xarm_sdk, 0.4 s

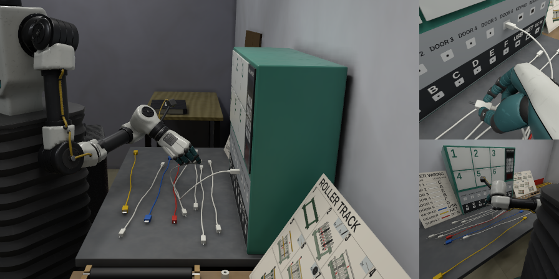R 356 -408 924, 62 -22 -75, -34 -94 0, 0, tips 16 37 123, 16 59 125, 7 45 63, -10 43 56, -22 42 51. Base. Camera -676 -1223 1386, 77 57 -28, 60 -80 2
arm.set_servo_cartesian([356.1, -408.0, 924.4, -179.6, -41.0, -20.3])
arm.set_gripper_position(2)
arm.move_thumb(16.0, 37.0, 123.4)
arm.move_index(16.3, 59.3, 124.9)
arm.move_middle(6.5, 45.1, 63.1)
arm.move_ring(-10.1, 42.7, 55.9)
arm.move_little(-21.7, 41.7, 51.2)
base.move(0.0, 0.0, 0.0)

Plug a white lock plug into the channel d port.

arm.set_servo_cartesian([340.6, -459.1, 937.3, -180.0, -40.9, -38.6])
arm.set_gripper_position(0)
arm.move_thumb(17.0, 52.5, 117.4)
arm.move_index(18.3, 44.1, 119.1)
arm.move_middle(6.5, 45.2, 63.2)
arm.move_ring(-10.6, 42.3, 56.2)
arm.move_little(-21.2, 41.6, 51.5)
